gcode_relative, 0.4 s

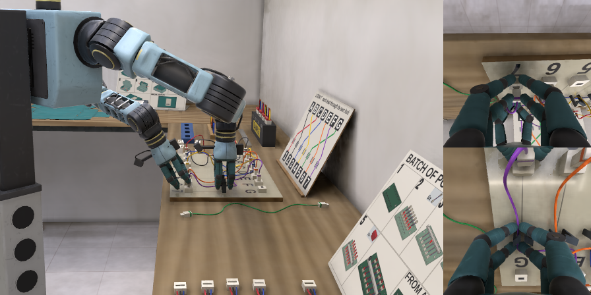R 429 -282 41, 0 0 -100, 71 70 0, 1, tips 18 -7 130, 19 10 130, -19 9 130, -19 -8 130. L 348 -187 48, 41 -31 -86, 70 71 7, 3, tips 18 10 131, 19 -10 131, -19 -13 132, -19 12 132. Base. Camera -711 -1202 509, 75 62 -24, 64 -77 3

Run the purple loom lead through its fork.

T1 G91 G1 X0.0 Y0.0 Z0.0 A0.0 B0.0 C0.0 S0.0
T2 G91 G1 X1.0 Y-0.1 Z-3.6 A-0.2 B-0.2 C0.0 S3.5
